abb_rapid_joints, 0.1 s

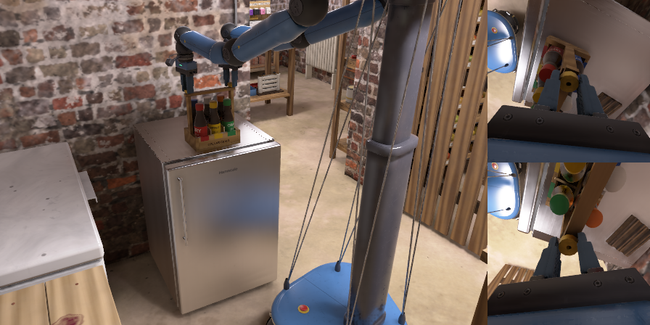R joints -24 59 37 0 -96 94, 672 52 1113, 0 0 -100, 94 35 0, 29. L joints 3 55 45 0 -101 -94, 717 251 1115, 0 0 -100, 100 -1 0, 29. Torso joints 831. Base. Camera -798 1180 1626, 70 -57 -44, -64 -77 -1
T_ROB_R: MoveAbsJ [-24.3,59.0,37.1,-0.1,-96.1,94.0], vmax, fine, tool0;
T_ROB_R: g_MoveTo 28.9;
T_ROB_L: MoveAbsJ [3.2,55.1,45.3,0.2,-100.5,-93.7], vmax, fine, tool0;
T_ROB_L: g_MoveTo 29.0;
Set_torso [831.0];
Set_base [0.0,0.0,0.0];

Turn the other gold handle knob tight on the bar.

T_ROB_R: MoveAbsJ [-24.2,58.8,37.5,-0.1,-96.5,119.4], vmax, fine, tool0;
T_ROB_R: g_MoveTo 19.0;
T_ROB_L: MoveAbsJ [3.1,54.8,46.1,0.1,-100.8,-119.1], vmax, fine, tool0;
T_ROB_L: g_MoveTo 19.0;
Set_base [0.1,0.0,0.0];
